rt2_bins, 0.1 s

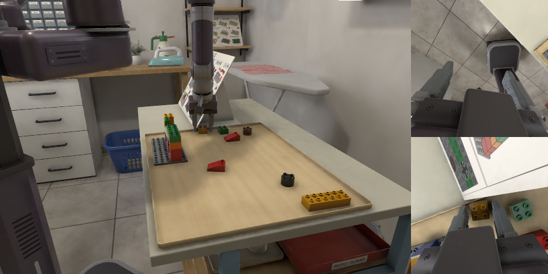R 459 -171 27, 26 18 -95, 57 -82 0, 46. L 411 262 311, -1 0 -100, -27 -96 0, 94. Base. Camera -341 -677 362, 79 49 -37, 52 -85 -2

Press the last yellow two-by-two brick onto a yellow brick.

0 128 128 128 128 128 128 130 128 128 128 128 128 128 0 128 128 128
